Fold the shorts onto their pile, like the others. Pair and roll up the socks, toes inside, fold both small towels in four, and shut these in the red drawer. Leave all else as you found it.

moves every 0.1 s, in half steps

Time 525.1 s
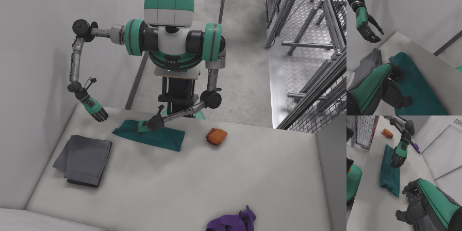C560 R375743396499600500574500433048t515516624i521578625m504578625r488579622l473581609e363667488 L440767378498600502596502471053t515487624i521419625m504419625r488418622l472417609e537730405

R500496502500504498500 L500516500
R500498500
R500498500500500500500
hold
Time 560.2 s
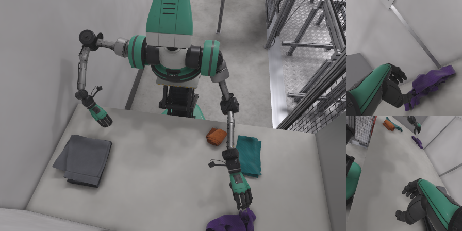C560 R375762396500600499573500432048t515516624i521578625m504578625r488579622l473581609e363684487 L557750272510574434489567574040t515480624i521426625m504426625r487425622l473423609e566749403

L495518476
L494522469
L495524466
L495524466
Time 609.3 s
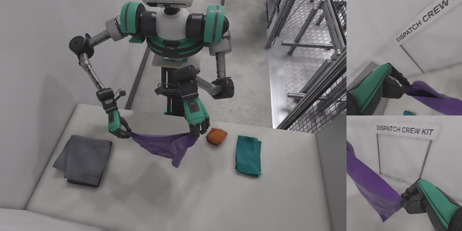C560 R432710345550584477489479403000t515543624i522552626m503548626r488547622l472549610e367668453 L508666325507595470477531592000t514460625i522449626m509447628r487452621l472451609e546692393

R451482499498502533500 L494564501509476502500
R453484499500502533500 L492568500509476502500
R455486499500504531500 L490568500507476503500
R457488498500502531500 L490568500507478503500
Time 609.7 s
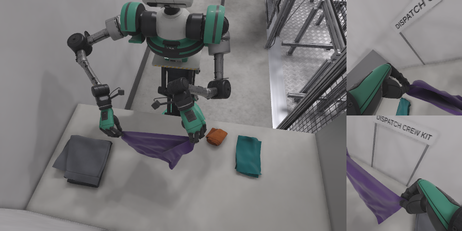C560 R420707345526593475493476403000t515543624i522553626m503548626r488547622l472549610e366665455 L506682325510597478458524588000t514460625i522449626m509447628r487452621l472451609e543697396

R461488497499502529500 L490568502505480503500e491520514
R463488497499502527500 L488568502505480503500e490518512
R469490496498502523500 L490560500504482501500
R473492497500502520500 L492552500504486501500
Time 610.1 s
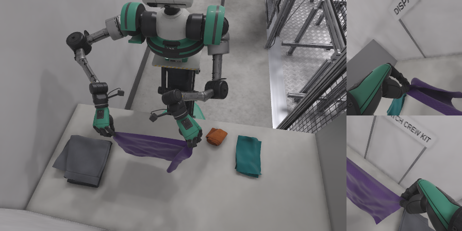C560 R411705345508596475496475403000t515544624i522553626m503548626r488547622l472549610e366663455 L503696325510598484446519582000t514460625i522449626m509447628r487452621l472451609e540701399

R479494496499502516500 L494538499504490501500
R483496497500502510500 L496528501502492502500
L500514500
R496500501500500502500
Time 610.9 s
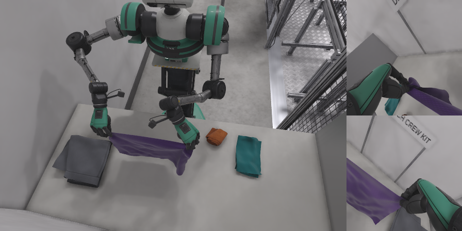C560 R408704344500597475498475403000t515544624i522553626m503548626r488547622l472549610e366663454 L502702325510599486441517579000t514460625i522449626m509447627r487452621l472451609e538702400

hold
hold
hold
hold
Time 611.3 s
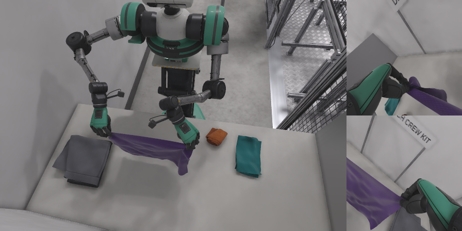C560 R408704344500597475498475403000t515544624i522553626m503548626r488547622l472549610e366663454 L502702325510599486441517579000t514460625i522449626m509447627r487452621l472451609e538702400

hold
hold
hold
hold
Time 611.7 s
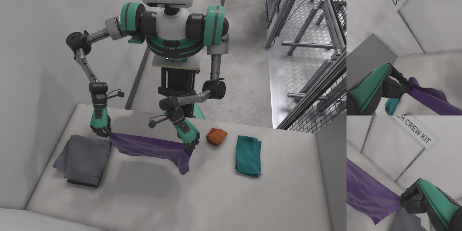C560 R408704344500597475498475403000t515544624i522553626m503548626r488547622l472549610e366663454 L502702325510599486441517579000t514460625i522449626m509447627r487452621l472451609e538702400

hold
hold
hold
hold
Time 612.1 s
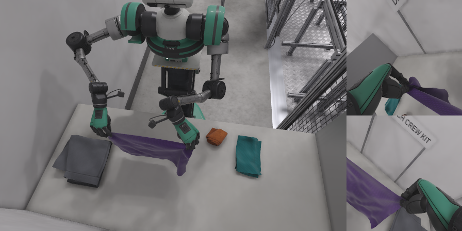C560 R408704344500597475498475403000t515544624i522553626m503548626r488547622l472549610e366663454 L502702325510599486441517579000t514460625i522449626m509447627r487452621l472451609e538702400

hold
hold
hold
hold
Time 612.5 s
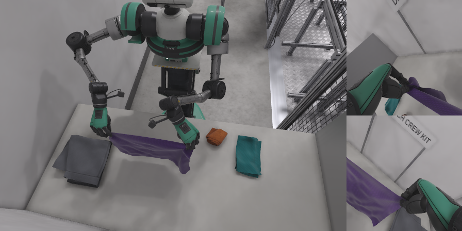C560 R408704344500597475498475403000t515544624i522553626m503548626r488547622l472549610e366663454 L502702325510599486441517579000t514460625i522449626m509447627r487452621l472451609e538702400

hold
hold
hold
hold
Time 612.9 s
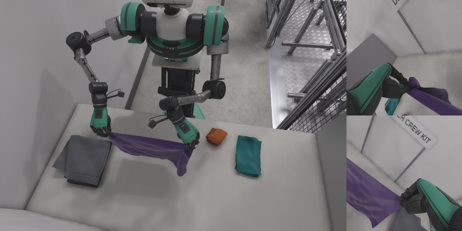C560 R408704344500597475498475403000t515544624i522553626m503548626r488547622l472549610e366663454 L502702325510599486441517579000t514460625i522449626m509447627r487452621l472451609e538702400

hold
hold
hold
hold
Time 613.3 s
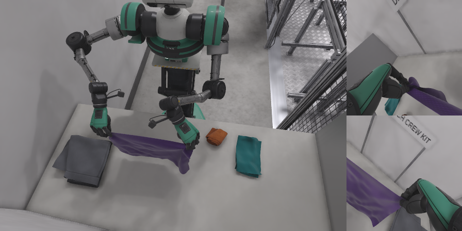C560 R408704344500597475498475403000t515544624i522553626m503548626r488547622l472549610e366663454 L502702325510599486441517579000t514460625i522449626m509447627r487452621l472451609e538702400

hold
hold
hold
hold
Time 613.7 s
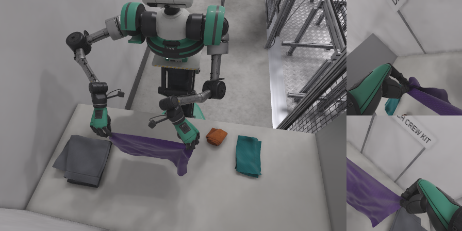C560 R408704344500597475498475403000t515544624i522553626m503548626r488547622l472549610e366663454 L502702325510599486441517579000t514460625i522449626m509447627r487452621l472451609e538702400

hold
hold
hold
hold
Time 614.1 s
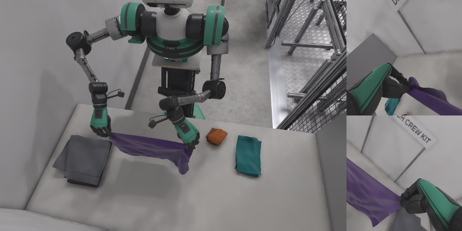C560 R408704344500597475498475403000t515544624i522553626m503548626r488547622l472549610e366663454 L502702325510599486441517579000t514460625i522449626m509447627r487452621l472451609e538702400

hold
hold
hold
hold
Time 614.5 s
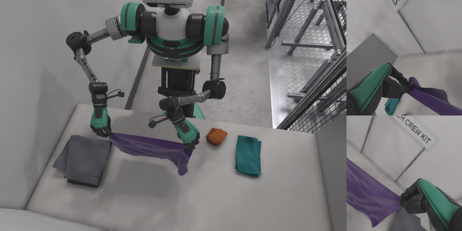C560 R408704344500597475498475403000t515544624i522553626m503548626r488547622l472549610e366663454 L502702325510599486441517579000t514460625i522449626m509447627r487452621l472451609e538702400

hold
hold
hold
hold
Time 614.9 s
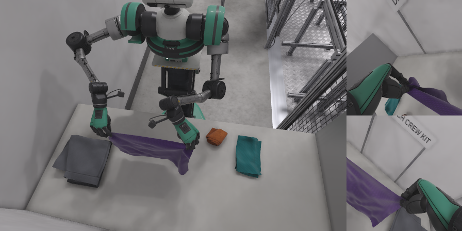C560 R408704344500597475498475403000t515544624i522553626m503548626r488547622l472549610e366663454 L502702325510599486441517579000t514460625i522449626m509447627r487452621l472451609e538702400

hold
hold
hold
hold
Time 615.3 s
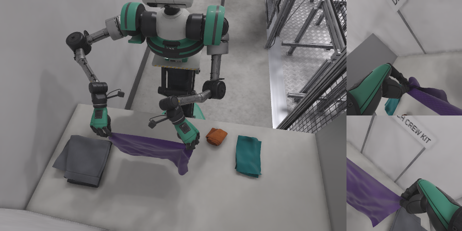C560 R408704344500597475498475403000t515544624i522553626m503548626r488547622l472549610e366663454 L502702325510599486441517579000t514460625i522449626m509447627r487452621l472451609e538702400

hold
hold
hold
hold
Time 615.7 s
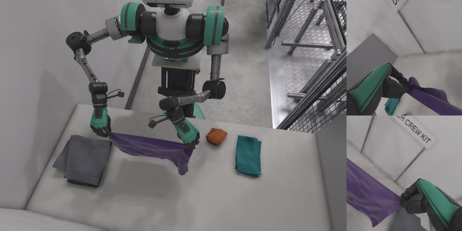C560 R408704344500597475498475403000t515544624i522553626m503548626r488547622l472549610e366663454 L502702325510599486441517579000t514460625i522449626m509447627r487452621l472451609e538702400

hold
R497502493e501496496 L502498491500500498500
R495502483500502500500e505496485 L499500482
R492504471e508498478 L494502469500498498500
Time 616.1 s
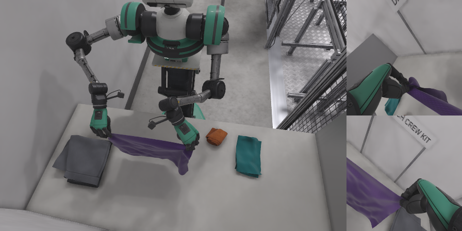C560 R408704343500597475497475403000t515544624i522553626m503548626r488547622l472549610e366662453 L501702324510598486441517579000t514460625i522449626m509447627r487452621l472451609e537701400

R488506462500502502500 L492506461
R490506457 L492504457500498500500
R490508457498502500500 L492506457500496500500
R490506457 L490504457
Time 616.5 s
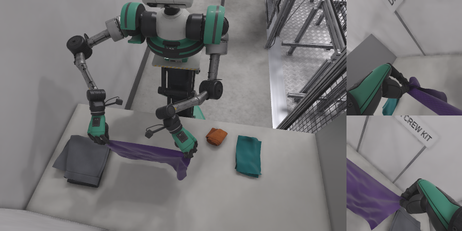C560 R406706334499597475497475403000t515544624i522553626m503548626r488547622l472549610e369663446 L499704316511599487439517577000t514460625i522449626m509447627r487452621l472451609e533697397

R490506459500502500500 L490504457498498498500
R492506459500502500500 L490504457500498500500
R492506459498504500500 L490504459500498500500
R492506461 L490504461498498500500
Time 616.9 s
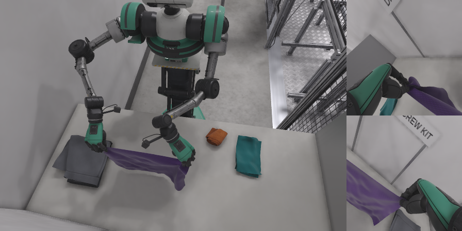C560 R404707326498597474495474403000t515544624i522553626m503548626r488547622l472549610e373664440 L496706307512599488437517576000t514460625i522449626m509447627r487452621l472451609e527691394

R493504467 L492504467498498500500
R495504474 L493502475
R497502482 L495500483e496478491
L498498490498500500500e502484491
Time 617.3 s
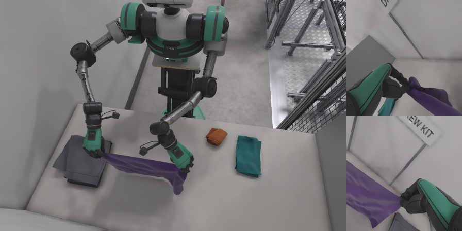C560 R403708320498597474495474404000t515544624i522553626m503548626r488547622l472549610e375665436 L494707302512599487437517575000t514460625i522449626m509447627r487452621l472451609e524686392

hold
hold
L500498502500500500500
L500498500
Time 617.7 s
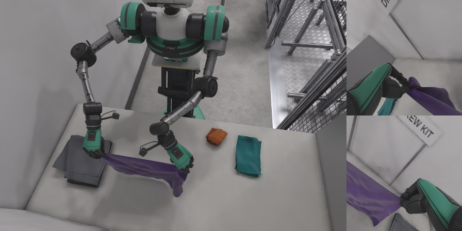C560 R403708320498597474495474404000t515544624i522553626m503548626r488547622l472549610e376665436 L494707301512598487436518575000t514460625i522449626m509447627r487452621l472451609e525685392

hold
hold
hold
R500498500
